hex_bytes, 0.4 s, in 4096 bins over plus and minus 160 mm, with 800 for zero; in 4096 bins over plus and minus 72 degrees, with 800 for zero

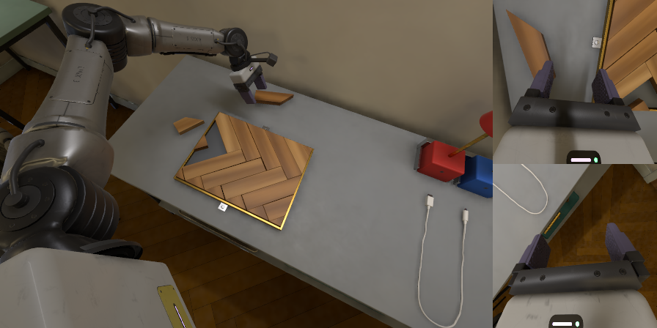R 427 484 -238, 44 88 21, 42 0 -91, 94. L 31 552 546, 43 87 -25, -51 0 -86, 66. Base. Head 56 63. Camera 649, 0 89 45, 100 0 0

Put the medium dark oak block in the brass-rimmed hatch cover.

80080080080080080000082F4C09429017FF6374C3800800800800800
